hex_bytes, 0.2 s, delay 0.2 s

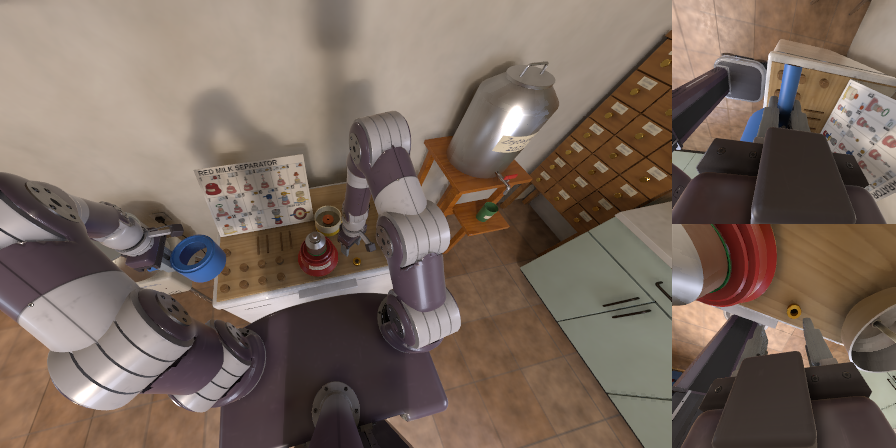R 55 742 372, 0 100 -1, 69 1 73, 52. L -467 599 245, 0 100 1, -22 -1 98, 18. Base. Camera 888, 0 84 54, 100 0 0

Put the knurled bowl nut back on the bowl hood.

79A8339928017F77457227FB7FF7FE800800800FFF800800800
